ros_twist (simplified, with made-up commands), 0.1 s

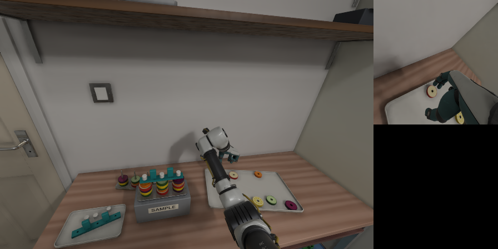R 515 -558 106, 0 1 -100, 1 -100 -1, 58, tips 15 10 124, 24 83 125, 6 83 125, -10 40 66, -21 39 60. Base. Camera 111 -53 622, 76 -48 -44, -52 -86 4

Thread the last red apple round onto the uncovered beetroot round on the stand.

twist: {linear: {x: -0.068, y: -0.111, z: -0.138}, angular: {x: -0.02, y: 0.00, z: -0.14}}
gripper: {position: 0.058}
thumb: {thumb_x: 0.000, thumb_y: 0.000, thumb_z: 0.000}
index: {index_x: 0.000, index_y: 0.000, index_z: 0.000}
middle: {middle_x: 0.000, middle_y: 0.000, middle_z: 0.000}
ring: {ring_x: 0.000, ring_y: 0.000, ring_z: 0.000}
little: {little_x: 0.000, little_y: 0.000, little_z: 0.000}
cmd_vel: {linear: {x: 0.000, y: 0.000}, angular: {z: 0.00}}
